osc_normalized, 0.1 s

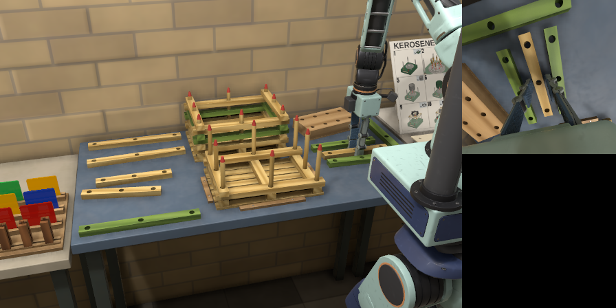R 461 -7 25, 0 0 -100, -100 0 0, 32. Base. Camera -641 627 726, 84 -19 -51, -22 -97 -1

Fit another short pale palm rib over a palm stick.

[0.000, 0.000, 0.000, 0.000, 0.000, 0.000, 0.99, 0.000, 0.000, 0.000]
